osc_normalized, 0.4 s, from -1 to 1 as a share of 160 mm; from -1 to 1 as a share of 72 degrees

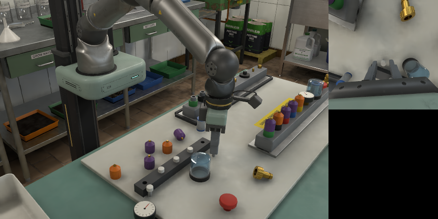R 700 -114 50, 0 0 -100, 50 -87 0, 32. Camera 1079 -722 542, -59 65 -48, 74 68 0

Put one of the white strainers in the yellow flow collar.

[0.000, 0.000, -0.017, -0.001, 0.001, -0.001, 0.41]
